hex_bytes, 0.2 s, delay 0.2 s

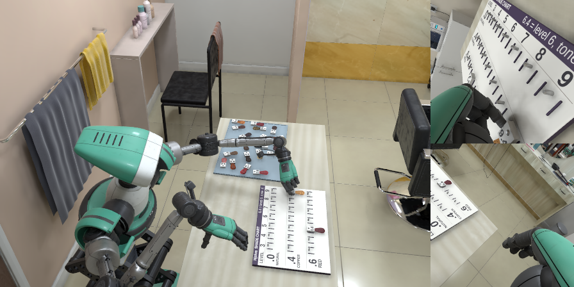R 5 1020 837, 1 100 1, 99 -1 10, 96, tips 15 -12 123, 21 106 124, 4 106 125, -13 107 122, -28 104 102. L 312 1323 1379, 40 92 -6, 14 1 99, 11, tips 15 -29 124, 15 -66 125, 7 -45 65, -10 -42 58, -22 -41 52. Base. Camera 2191, -1 61 79, 100 2 0

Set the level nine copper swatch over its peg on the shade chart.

8008008008008008000008008008008008008008008008008008008008008008008027FA800800800800D6B7FE81F8037FD7E5804800800800800800800800800800800800800
